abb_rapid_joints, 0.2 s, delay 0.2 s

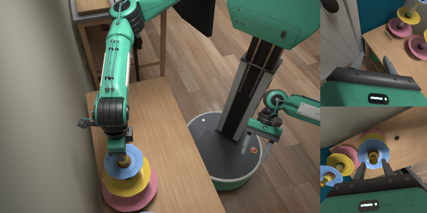R joints 75 20 -82 59 75 -86 -93, 745 -151 347, 0 -2 -100, -74 -67 1, 49. L joints 23 45 -73 130 -12 -91 -91, 436 195 260, 70 17 -70, 23 -97 -1, 59. Torso joints 884. Base. Camera 956 170 1051, -48 -37 -79, -62 79 1
T_ROB_R: MoveAbsJ [75.3,19.6,-81.5,59.3,75.3,-86.4,-92.9], vmax, fine, tool0;
T_ROB_R: g_MoveTo 49.4;
T_ROB_L: MoveAbsJ [23.0,44.7,-73.2,129.8,-11.9,-91.3,-91.4], vmax, fine, tool0;
T_ROB_L: g_MoveTo 59.4;
Set_torso [883.8];
Set_base [0.0,0.0,0.0];

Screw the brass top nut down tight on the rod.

T_ROB_R: MoveAbsJ [77.7,20.3,-80.1,61.2,76.2,-89.8,-92.3], vmax, fine, tool0;
